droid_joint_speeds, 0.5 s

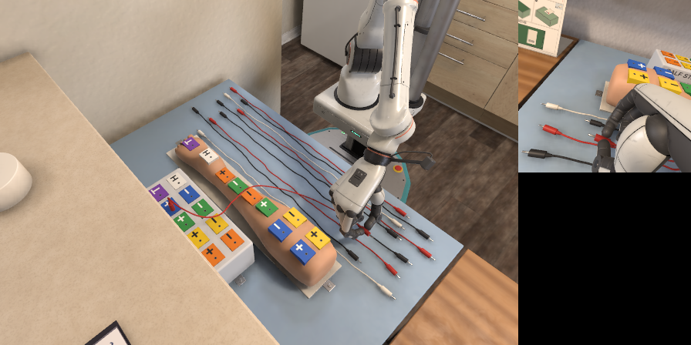R joints -42 12 116 -52 27 89, 537 389 42, 1 33 -94, 98 -17 -5, 0, tips 25 53 154, 26 80 156, 9 61 99, -14 58 88, -30 56 80. Torso joints 362. Base. Camera 1013 553 860, -39 -48 -79, -74 67 -3

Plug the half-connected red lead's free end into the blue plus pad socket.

[0.19, -0.12, 0.00, 0.99, 0.01, 0.13, 1.00, 0.002, 0.009, -0.004, 0.002, -0.007, -0.002, 0.000, 0.002, -0.003, 0.000, 0.002, 0.000, 0.001, 0.002, -0.002, 0.000, 0.000, 0.000, 0.000]
